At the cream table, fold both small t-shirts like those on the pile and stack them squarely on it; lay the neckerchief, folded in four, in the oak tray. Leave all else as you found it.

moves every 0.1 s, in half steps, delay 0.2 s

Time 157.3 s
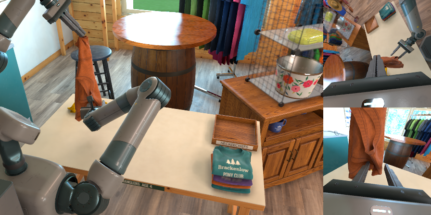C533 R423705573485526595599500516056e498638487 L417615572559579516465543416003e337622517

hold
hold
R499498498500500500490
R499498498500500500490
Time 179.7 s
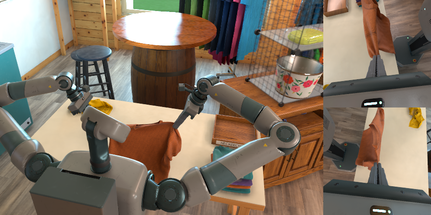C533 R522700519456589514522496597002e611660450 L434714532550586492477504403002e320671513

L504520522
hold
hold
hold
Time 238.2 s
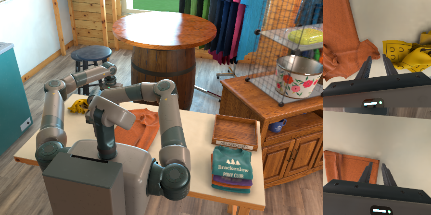C533 R432751548505600499404505528035e511667537 L435752628505600499404505527042e376685564

R504516499499500498500 L503512490500502500494
R506522498 L504518489
R504524499 L504520495
R503522498 L502522496
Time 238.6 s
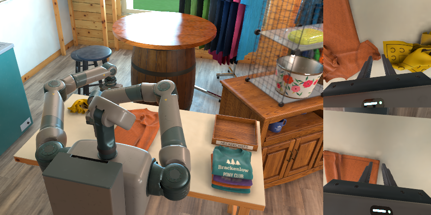C533 R432753548505600498404505528035e511668537 L435753627505600498404506528036e376685564

R502520499 L502522496
R502514499 L500514497
L500506497
hold
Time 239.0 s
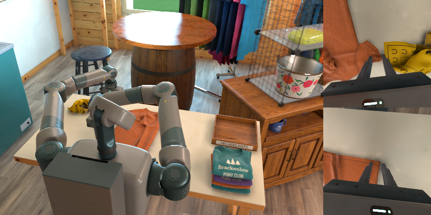C533 R432757548505600498404506528035e511671538 L435757627505600498404506528036e375687564

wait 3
L502498499
R500500497 L502500499
R500502497 L502504499
R502504496 L500504497
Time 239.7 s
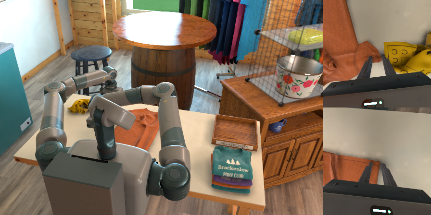C533 R432758548505600498404506528035e511671538 L435758627505600498404506528036e375688564

R503504498 L500504497
R503504498 L502504496
R503504498500498500495 L503504498500500500490
R505506496 L505504496500500500490
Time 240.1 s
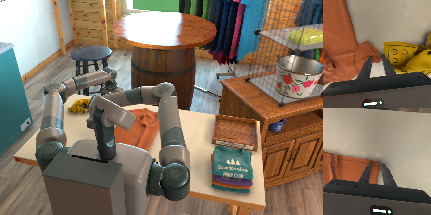C533 R432759548505600498404506528035e511672538 L435759627505600499404506528036e375688564

R508504497500500500495 L506504495500500500490
R509504495 L506502495500500500497
R509502495500500500490 L509502495498500501490
R509502495 L509502495
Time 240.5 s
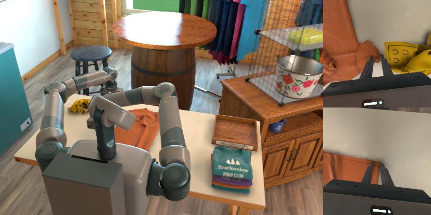C533 R433759548505600498404506527025e511672538 L436759627506600499404506528024e375688564

R508502497500500500497 L509504495498500501496
R510502497 L509502495
R510502497500500500496 L509502495501500502496
R510502497 L511502494
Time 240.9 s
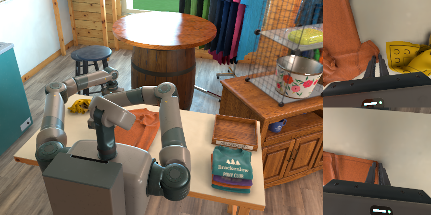C533 R434759547506600498404506527012e512672538 L437759626505600498404506528012e376688564

R509502495501500502495 L509504495500500500495
R509502495 L509502495500500500500
hold
L506504495
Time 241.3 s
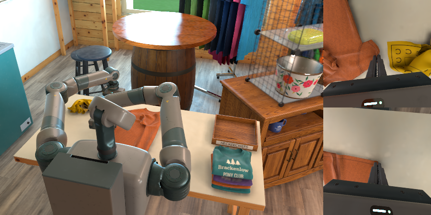C533 R435759547505600498404506527002e513671538 L438759626505600499404505528004e377688564

hold
hold
hold
R503498498500500503500 L503492498501500502500
R504494499501500507500 L505478496504500505500
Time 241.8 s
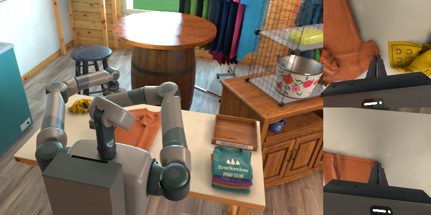C533 R436759547505600499404505527002e514671538 L439759626505600499404505528004e377688564

R504488499501500512500 L511458494507500509500
R506482498504502515500 L515440493510498513500
R505476496506502518500 L521434491511498511500
R506476495506500518500 L524434492511498511500
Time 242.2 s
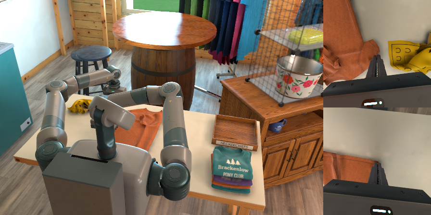C533 R436758547501600499404501527002e517671538 L440755626502600501404502528003e378686564

R509480495506500518500 L531440488511500511500
R512482496503500518500 L539444488513500513500
R512482496505500519500 L543448487513498513500
R512482493503500518500 L548452483513498513500
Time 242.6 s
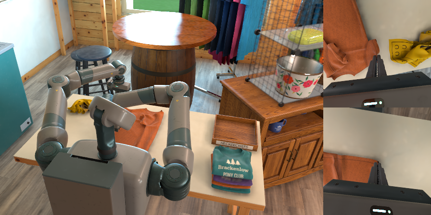C533 R437754547490599503404490528002e526670538 L444744624495600508404493527003e381679564

R512486493505500516500 L551456484511498511500
R515488493505500516500 L554460481511498511500
R516488495505500516500 L557466482511498511500
R516488495505500516500 L561472481511498511500
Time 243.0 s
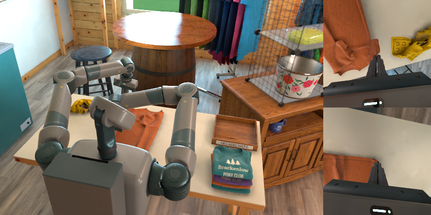C533 R439752546480598505406479527002e535671537 L452736622487598516405484525003e389672564

R517490492505500516500 L561480481511498511500
R517494492505500516500 L562484479511498511500
R517496492503500518500 L562490479511498511500
R516498495503500518500 L562496479511498511500
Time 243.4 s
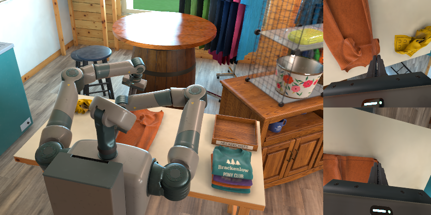C533 R442750545471595509409469527002e544672535 L463731619481596522406476523003e399668563

R516500495503500518500 L562500479513498510500
R517500492505500516500 L562506479513498510500
R515502493505500516500e552526485 L561510481513498510500
R515502493506500518500e553526484 L559514482511496511500e583506486
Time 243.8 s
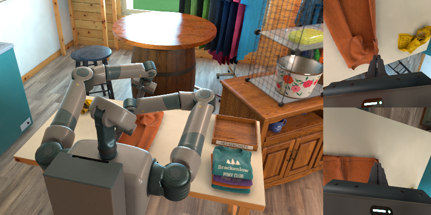C533 R445750545461591511412459526002e554676533 L474731616474592528407468519003e412666563

R515506493506500518500 L557522482511496511500
R515506493506500518500 L554528481511496511500
R512508493503500518500 L551536481513496510500
R511510494503500518500 L546538484514496512500
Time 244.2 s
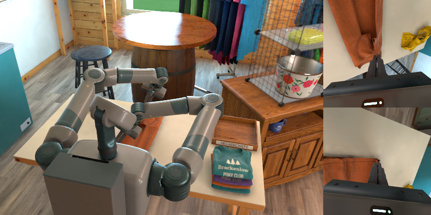C533 R448751544451586514417449524002e563680531 L484734613467588534409460515003e425667560

R509512495505500519500 L540544487514496512500
R508514497508500519500 L534548489514496512500
R508514497508500519500 L527554489514496512500
R504514495506500518500 L521554491514496512500
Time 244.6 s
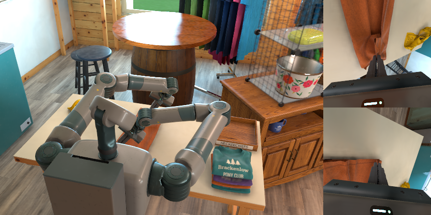C533 R450753543442580516423440523002e572688527 L492741610460583540412453509003e438671558

R502512496505500516500 L512548493510496510500
R500510497503500513500 L505538496509496508500
L500522497
hold
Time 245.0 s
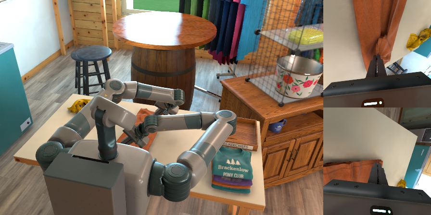C533 R451755543434573519430431520002e579697524 L496751609453576544416446503003e448678556

R496500498
hold
L497498500
hold
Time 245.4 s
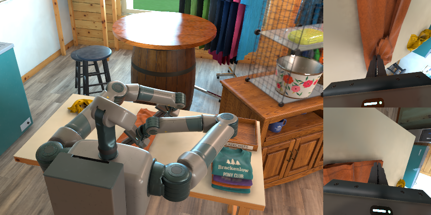C533 R451756542432571519432430520002e580700522 L496753609452575545416445502003e450680555

hold
L496498498
R494500499 L494498499
hold
L496498501
hold
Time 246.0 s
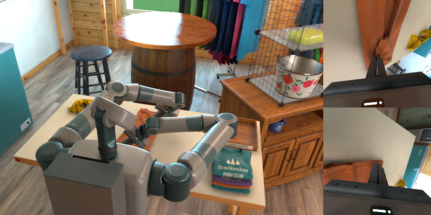C533 R451756543432571519432430520002e580700523 L496753609452575545416445502003e450680555

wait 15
R503498498
R508498494501500502500
R512498493
R514498492
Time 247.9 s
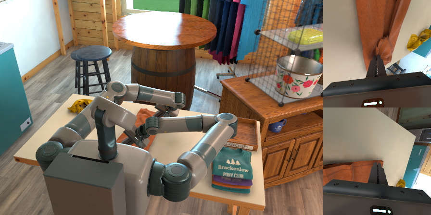C533 R451756543432571519432430520002e580700523 L496753609452575545416445502003e449680555

R514498495
R514498495502500499500
R509498495
hold
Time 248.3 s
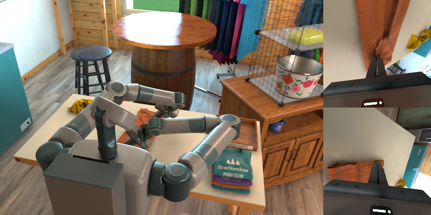C533 R454756542432570519432429520002e583701521 L496753609452575545416445502003e449680555

hold
hold
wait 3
R498498497500500500510 L498498497500500500510
R498498497500500500506 L498498497500500500505
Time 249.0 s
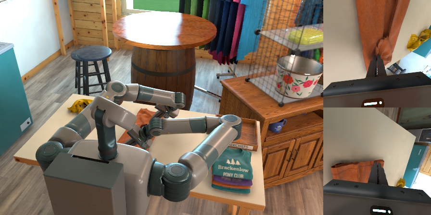C533 R455756541432571520432429520002e584701520 L496753609452575545416445502003e449680555

hold
L497498500
hold
hold
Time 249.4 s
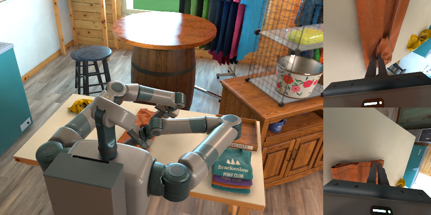C533 R455756541432571520432429520007e584701520 L496753609452575545416445502007e449680555

R497498500500500500508 L499498498500500500507
R497496500e500496500 L499496498
R497494500500500500513e503490500 L498494497500500500507
L496492498
R500496497 L500490497
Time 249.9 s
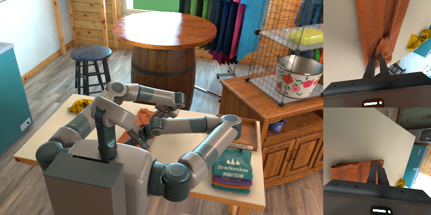C533 R455756541432571520432429520007e584701520 L496753609452575545416445502021e450680555

R505498494 L506486498500500497500
R514494492 L511482494499502496500
R523490490 L511474494499502493500
R530484490 L508468494498502491500
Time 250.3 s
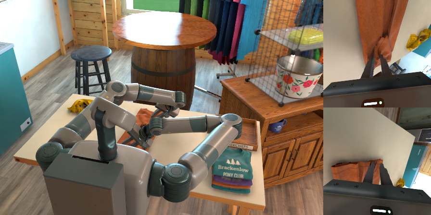C533 R455755541432570520432429520020e585699519 L497752609452575545416446502021e450680555

R536478487498502497500 L504462495497500490500
R544470489492508493503 L492456496494498482503
R557462492485516487500e526438472 L476446498489496473500
R569454497479520483504e527424466 L453440501484492467500
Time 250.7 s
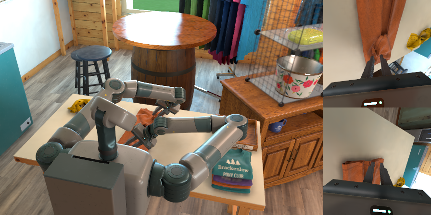C533 R461752539433571520432430521020e589697516 L499746608457578544413450503023e448676555

R576446500475522481500e528416461 L436434502482490463500
R579442504475524481503 L424434503481490462504
R580440509475524481500 L420436501482490461500
R573442512475524481500 L420444498481488462500
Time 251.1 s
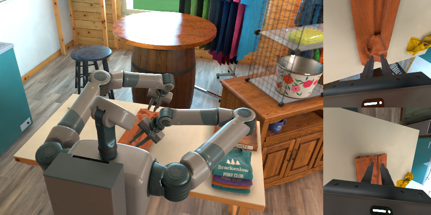C533 R474744539442579518429440537028e594685510 L491736609471589536405468503028e432669559

R559450515477526480500 L428460495481484466500
R548456519479528483504 L435470492482478471504
R543462523482530486500 L442480487483470478500
R541466527483530488500 L444482480482466481500
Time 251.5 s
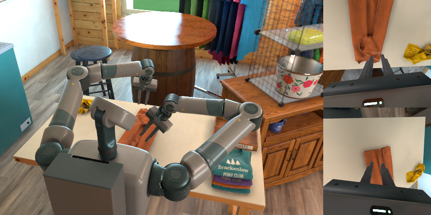C533 R486735541454587514431454556032e597674504 L478727609490597524400490497032e407665562

R538468529485530487500 L445484472482464483500
R536470533485532487503e482464503 L444486467482464483503
R533470535486532488500e480462503 L443488463482464483500
R532474538486532488500 L446488456482464483500
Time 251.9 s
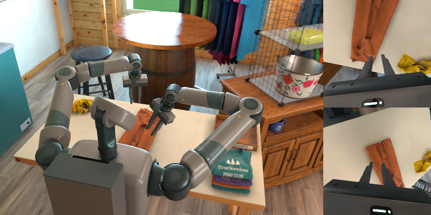C533 R494729546463592512440466572035e596667503 L468724605498599513403501478035e393666562

R530476542486530488500 L448490452482464483500
R527478545486532488504 L450492448482464483504e425508485
R524480547486532488500 L450494445482464483500
R520486545487530490500 L456494446483466485500
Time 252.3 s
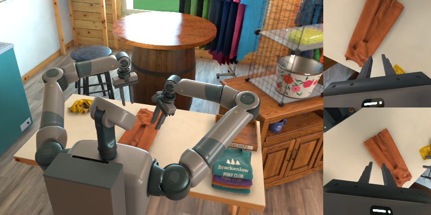C533 R499724554472595510453477585039e592661503 L459723598507600503410508456039e379668561

R515490539490522490500 L465494451486472488500
R508494527492516493500 L479496466489482493500
R505496514 L490498480
hold
